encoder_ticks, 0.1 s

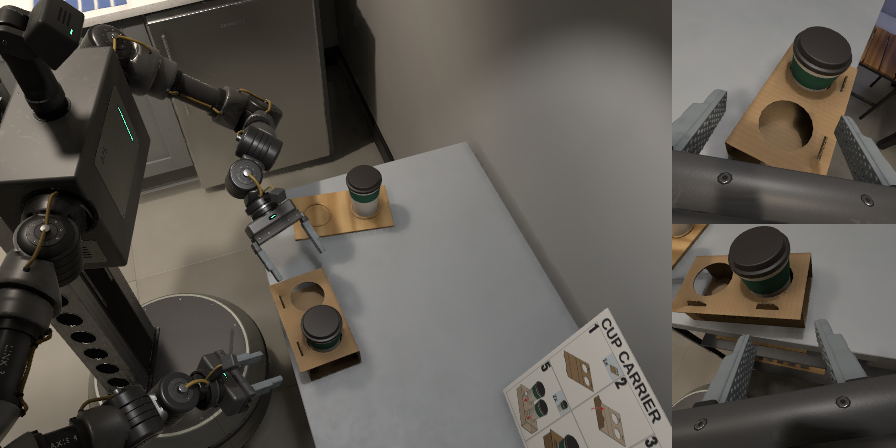R joints 73 98 -105 135 -10 -8 -109, 401 -375 928, 65 49 -58, 60 -80 0, 55. L joints 49 7 -63 116 -54 -59 -92, 466 -139 936, 50 -69 -53, -81 -59 -1, 99. Torso joints 708. Camera 594 -930 2081, -3 61 -79, 100 -3 -7
2883,3167,855,3588,1934,1959,810,55,2605,2123,1335,3367,1439,1373,1001,99,708

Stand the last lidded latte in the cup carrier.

2883,3167,855,3588,1933,1959,811,55,2624,2193,1358,3450,1331,1383,1140,99,708
